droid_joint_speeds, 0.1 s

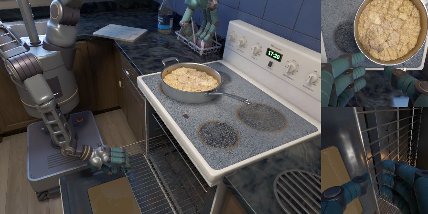R joints -17 102 -13 78 -57 -43 1, 612 310 164, 20 75 -63, 15 61 78, 15, tips 0 -15 231, 37 29 234, 0 29 234, -37 28 233. L joints 27 21 -24 70 -5 75 42, 502 782 855, 0 0 -100, 0 -100 0, 46, tips 0 39 232, 37 -35 235, 0 -35 235, -37 -35 235. Torso joints 78. Camera 1508 109 1270, -73 34 -59, 42 91 2

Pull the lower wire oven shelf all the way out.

[0.05, -0.04, -0.04, 0.07, -0.04, -0.05, -0.02, 1.00, 0.000, 0.000, 0.000, 0.000, 0.000, 0.000, 0.000, 0.000, 0.000, 0.000, 0.000, 0.000, 0.00, 0.00, 0.00, 0.00, 0.00, 0.00, 0.00, 0.77, 0.000, 0.000, 0.000, 0.000, 0.000, 0.000, 0.000, 0.000, 0.000, 0.000, 0.000, 0.000, 0.000]
